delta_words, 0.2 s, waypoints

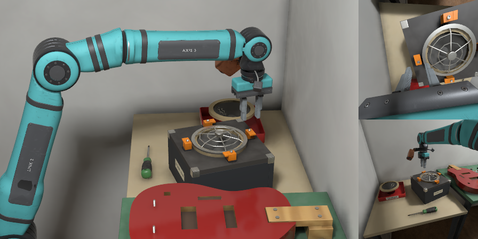R 200 835 1585, 0 100 0, -96 0 -30, 34. Base. Camera 1814, -1 47 88, 100 2 0

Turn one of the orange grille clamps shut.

R down 8 ccw 1 close 4 B501501500
